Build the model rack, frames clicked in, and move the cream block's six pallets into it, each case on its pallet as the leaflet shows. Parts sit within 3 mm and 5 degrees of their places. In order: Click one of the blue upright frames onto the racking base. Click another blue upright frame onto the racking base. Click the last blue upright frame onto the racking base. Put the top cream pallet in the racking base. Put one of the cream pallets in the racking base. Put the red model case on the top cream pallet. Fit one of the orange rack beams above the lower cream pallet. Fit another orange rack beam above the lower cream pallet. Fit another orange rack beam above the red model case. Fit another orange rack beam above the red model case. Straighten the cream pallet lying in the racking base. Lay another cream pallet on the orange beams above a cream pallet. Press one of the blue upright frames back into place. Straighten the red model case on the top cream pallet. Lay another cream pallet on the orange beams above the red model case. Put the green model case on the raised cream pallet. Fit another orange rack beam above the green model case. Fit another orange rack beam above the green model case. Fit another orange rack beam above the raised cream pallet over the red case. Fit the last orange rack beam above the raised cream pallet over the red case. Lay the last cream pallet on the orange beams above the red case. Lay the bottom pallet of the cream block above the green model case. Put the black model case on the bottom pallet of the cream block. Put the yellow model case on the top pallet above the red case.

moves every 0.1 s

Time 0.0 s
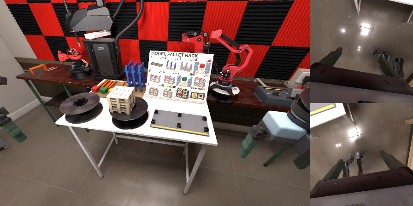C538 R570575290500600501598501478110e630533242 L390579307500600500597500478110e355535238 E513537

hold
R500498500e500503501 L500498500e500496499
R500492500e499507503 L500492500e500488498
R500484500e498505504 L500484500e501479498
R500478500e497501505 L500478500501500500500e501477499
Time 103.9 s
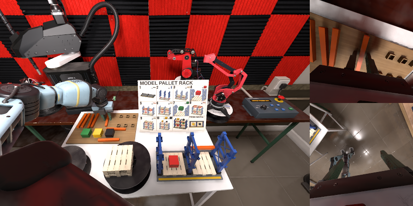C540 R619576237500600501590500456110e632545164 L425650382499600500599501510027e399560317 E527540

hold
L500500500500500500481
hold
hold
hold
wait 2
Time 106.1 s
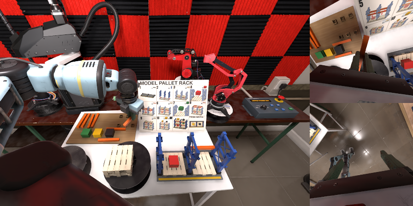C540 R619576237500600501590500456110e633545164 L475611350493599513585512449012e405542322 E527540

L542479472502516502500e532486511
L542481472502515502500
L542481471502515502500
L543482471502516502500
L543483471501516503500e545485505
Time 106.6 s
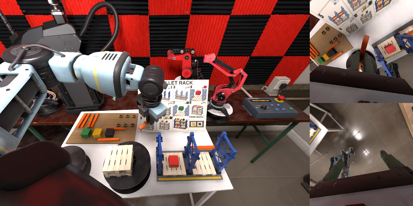C540 R619576237500600501590500456110e633545164 L498600335494598519565518427012e424535327 E527540

L543486470501515502500
L544489469502515502500
L544493469502516502500
L545496469502516502500e551493494
L545500469502516502500
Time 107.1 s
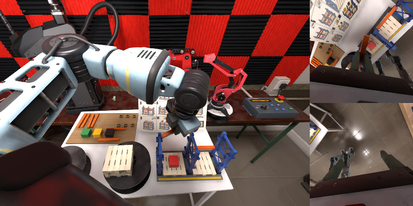C540 R619575237500600501590500456110e633545164 L522595318495597524540524412012e451530327 E527540

L545502469502516502500
L545504469502515502500
L545506469502515502500e548502482
L544507469502515501500e546502479
L541512471502515501500e542505478
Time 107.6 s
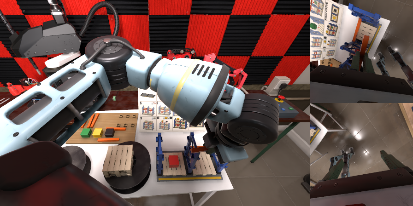C540 R619575237500600501590500456110e632545164 L547597301498596528512528405012e478530318 E527540

L529526481502510501500
L516539493501505500500
L505548500
L500546503
L499538504
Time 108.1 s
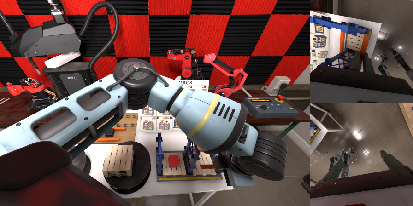C540 R619575237500600501590500456110e633545164 L555617296500595530502530405012e488543314 E527540

L500529504e504514498
L500521504
L499515504
L499508503
hold
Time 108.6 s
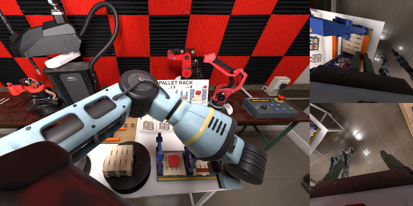C540 R619575237500600501590500456110e632545164 L555628298501595530502530405012e489548314 E527540

hold
hold
hold
L499500508
L499500516500500501500
L499503516
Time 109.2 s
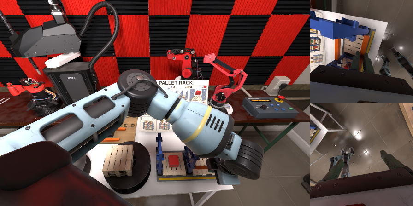C540 R619575237500600501590500456110e632545164 L555628302500595530502530405012e488548315 E527540

L499504511
L499504505
L500502500
hold
L500500498
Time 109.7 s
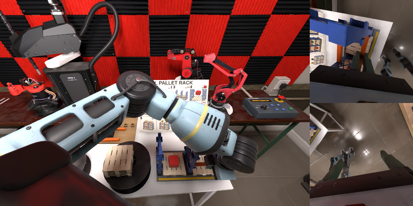C540 R619575237500600501590500456110e632545164 L555630304500595530502530405012e487550315 E527540

L500500498498500500500
L500500498496500500500
L501500499494500500500
L501500499492500499500
L500501499491501499500
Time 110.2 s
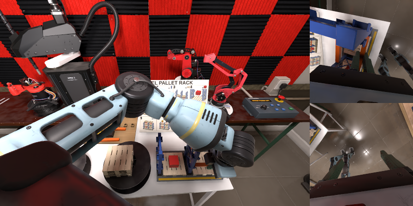C540 R619575237500600501590500456110e632545164 L555630304500598522502522402012e485551316 E527540

L500502500492500500500
L500503500493500500500
L500503500494500500500
L499503500495500500500
L499503501496500500512
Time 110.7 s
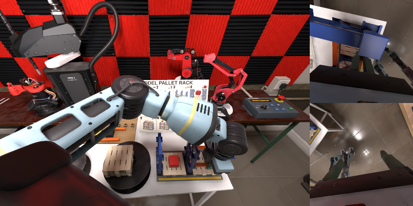C540 R619575237500600501590500456110e632545164 L555631304500600509502509400012e482554318 E527540

hold
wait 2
L500500500
hold
hold
L500488500
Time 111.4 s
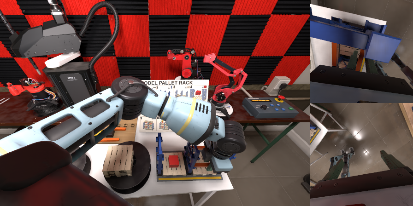C540 R619575237500600501590500456110e632545164 L554631304500600507502507400024e482555318 E527540

L500475500e499483502
L501462500e498475502
L500455500e497474502
L500451500e497473501
L498453500499501500495e495474501
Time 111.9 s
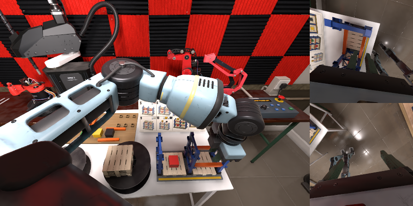C540 R619575237500600501590500456110e632545164 L555608304500600507502507400024e480543319 E527540

L487459505
L472469511
L459481516
L452490518499500501500
L450495519e449496514
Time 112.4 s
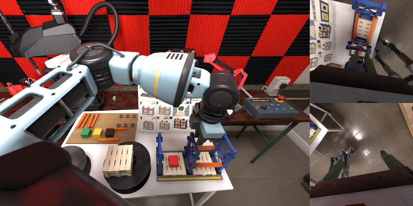C540 R619576237500600501590500456110e633545164 L536596311500600506502506400019e462535325 E527540

L449496519499500500500e448495510
L448499518
L448502518499500501500
L449505518
L449506518499500501500e448504496
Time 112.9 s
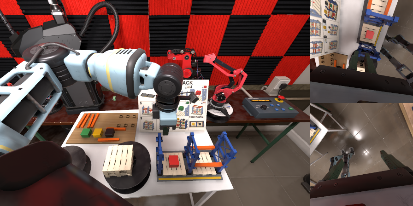C540 R619576237500600501590500456110e632545164 L507597321500600505501505400019e433536328 E527540

L449510518e448506493
L451513518499499500500e449509490
L452520517e454513488
L454522518499500500500
L456528517
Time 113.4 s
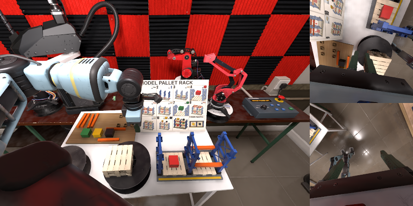C540 R619575237500600501590500456110e632545164 L481606330500600502502502400019e406541322 E527540

L459530517
L459533516499500501500
L460533516
L460533516e477510484
L460533516500499500500e480506485
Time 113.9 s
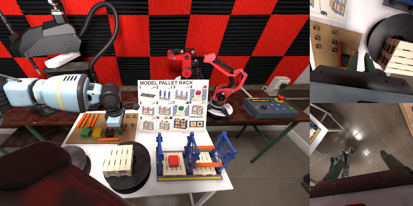C540 R619575237500600501590500456110e632545164 L459624339500600501502501400019e390549313 E527540

L463533515
L469532513
L478530509500500501500
L487527506
L495522503
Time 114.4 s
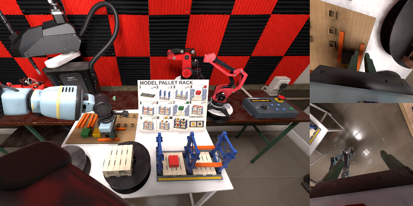C540 R619575237500600501590500456110e632545164 L446640344499600500502500400019e385552308 E527540

L498516501
L500508500
L500502500
hold
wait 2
L499507499500499500500
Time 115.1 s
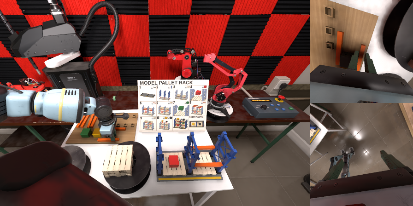C540 R619575237500600501590500456110e632545164 L446643344499600500502500400019e386554309 E527540

L499513499500499499500
L499513499
L500509500
L500505500
hold
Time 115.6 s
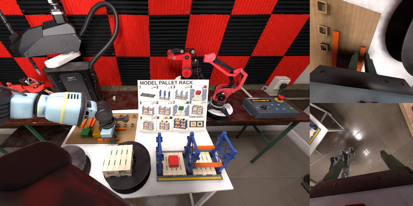C540 R619575237500600501590500456110e632545164 L445649344500600500503500400019e386556310 E527540

hold
L500500500500500500489
hold
hold
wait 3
L501488500
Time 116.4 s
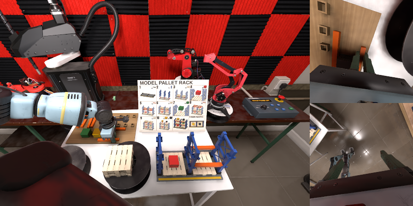C540 R619575237500600501590500456110e632545164 L445649344500600500503500400012e386556310 E527540

L503476499
L514470498498500500500
L526468496497500500500e512490510
L539470494496500500500e522491517
L546475493495500500500e529493521
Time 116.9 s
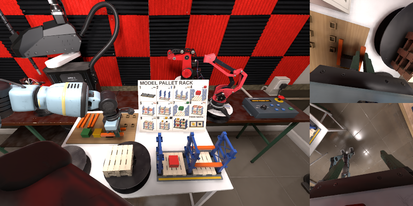C540 R619576237500600501590500456110e633545164 L456634343500600497503497400012e390552313 E527540

L548477492495500500500e534495522
L548476493495500500500e534493520
L548476492495501499500e538492519
L548476492496501499500
L548476492496500500500
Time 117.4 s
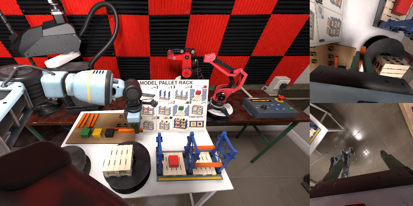C540 R619575237500600501590500456110e632545164 L482621338500599488502488401012e409548324 E527540

L548477493495500500500
L549476493495500499500
L548476493495500499500e544492508
L548476492496501500500e545489505
L548477492496501500500e545490502
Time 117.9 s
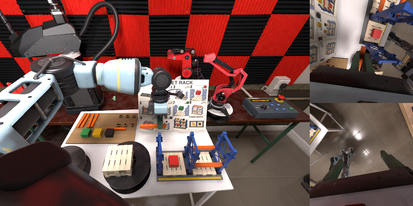C540 R619575237500600501590500456110e633545164 L509608334500598479502479402012e433544329 E527540

L549478493496500499500
L546484493495500499500
L533508493
L518532495499500500500
L506545497e509521499
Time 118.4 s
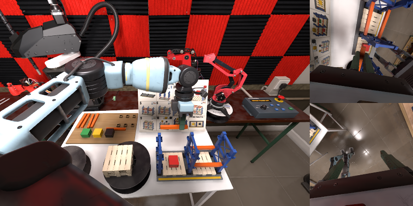C540 R619576237500600501590500456110e632545165 L529608331500596473502473404012e453546329 E527540

L501545498e504520499
L500537496e502518499
L500529496e501514499
L500520496
L500514496
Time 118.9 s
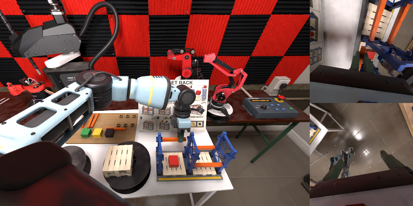C540 R619575237500600501590500456110e632545164 L529626329501596473502473404012e455555328 E527540

L499507497
hold
hold
hold
hold
L500500492
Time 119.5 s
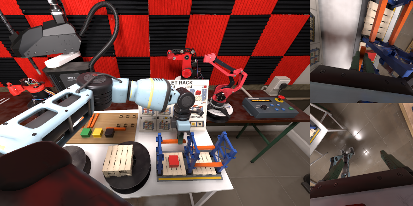C540 R619575237500600501590500456110e632545164 L529628328501596473502473404012e454556328 E527540

L500501484500499501500
L500504484
L500505488
L499504494
L500502500
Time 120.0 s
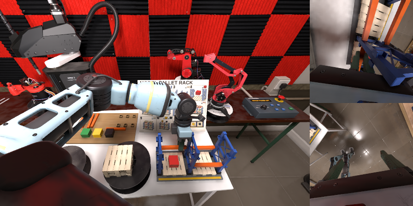C540 R619575237500600501590500456110e632545164 L529630322500596474503474404012e454557328 E527540

L500501502
L500501502
L500500502501500500500
L500500502503500500500
L500500502506500500500
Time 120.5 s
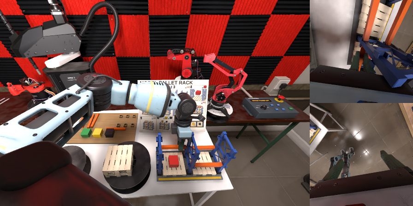C540 R619575237500600501590500456110e632545164 L529630322500597476502476403012e454557328 E527540

L500501502509500500500
L500501501509499500500
L500502501512500500500e502489500
L500503500513501501500
L500506500513502501500
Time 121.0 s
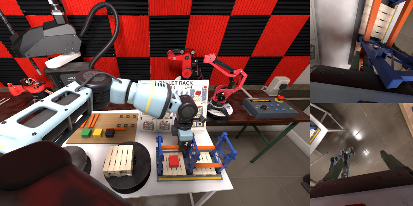C540 R619576237500600501590500456110e633545165 L529630322501599484504484401012e454554328 E527540

L500508501513502501500
L500509501512502501512
hold
hold
hold
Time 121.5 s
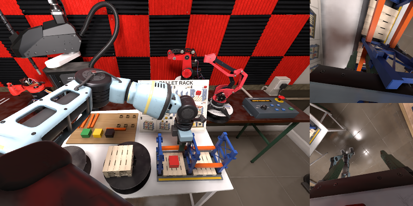C541 R619576237500600501590500456110e633545164 L529630323501599490506490401025e454553328 E527540

hold
hold
hold
L496508494508504502500
L492508493509504502500
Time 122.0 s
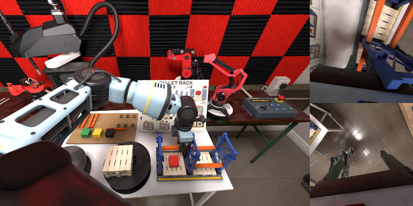C541 R619576237500600501590500456110e632545164 L529630323502600492505492400025e453553328 E527540

L488510493510505503500
L484511494510505503500
L481512494510505503500
L479512496511505504500
L478512497510505504500
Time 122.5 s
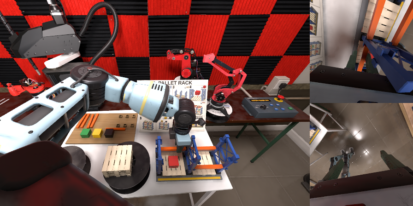C540 R619576237500600501590500456110e632545164 L526629321501600498504498400026e451551329 E527540

L479512498510506503481
hold
L483512501
L491506498507505502500
hold
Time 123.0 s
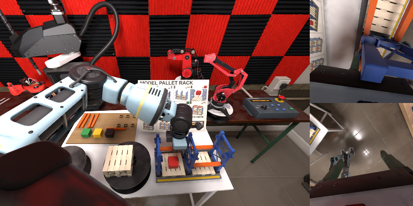C541 R619576237500600501590500456110e632545164 L523632321500600505502505400012e450551329 E527540

hold
hold
hold
L499500500500500500500
hold
